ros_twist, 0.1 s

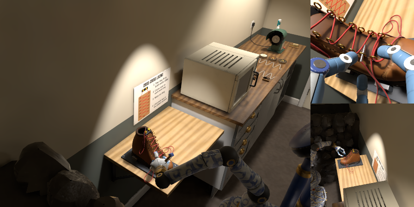R 609 102 943, 52 -80 -32, -45 6 -89, 40, tips 0 -16 147, 29 17 149, -30 17 149. Base. Camera 121 1125 2038, 38 -75 -54, -87 -48 5

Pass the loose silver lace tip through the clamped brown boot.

twist: {linear: {x: 0.000, y: 0.000, z: 0.000}, angular: {x: 0.00, y: 0.00, z: 0.00}}
gripper: {position: 0.033}
thumb: {thumb_x: 0.000, thumb_y: 0.000, thumb_z: 0.000}
index: {index_x: -0.015, index_y: -0.012, index_z: -0.005}
middle: {middle_x: 0.010, middle_y: -0.009, middle_z: -0.005}
cmd_vel: {linear: {x: 0.000, y: 0.000}, angular: {z: 0.00}}
